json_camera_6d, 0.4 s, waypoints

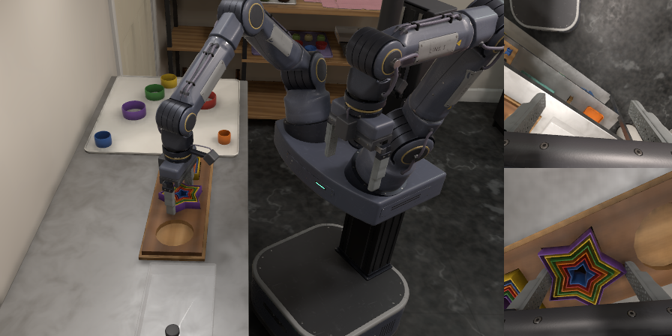R -176 68 1224, -5 80 60, -30 56 -77, 96. L 185 -4 928, -4 80 60, 54 52 -66, 110. Base. Camera 833, 4 -80 -60
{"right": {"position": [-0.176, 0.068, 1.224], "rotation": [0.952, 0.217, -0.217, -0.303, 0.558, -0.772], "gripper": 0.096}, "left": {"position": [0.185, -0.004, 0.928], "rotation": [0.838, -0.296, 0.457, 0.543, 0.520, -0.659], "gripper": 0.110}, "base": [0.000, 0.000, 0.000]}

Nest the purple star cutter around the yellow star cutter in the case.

{"right": {"position": [-0.176, 0.069, 1.225], "rotation": [0.952, 0.215, -0.219, -0.304, 0.554, -0.775], "gripper": 0.110}, "left": {"position": [0.184, -0.004, 0.928], "rotation": [0.838, -0.296, 0.458, 0.543, 0.519, -0.660], "gripper": 0.110}, "base": [0.000, 0.000, 0.001]}
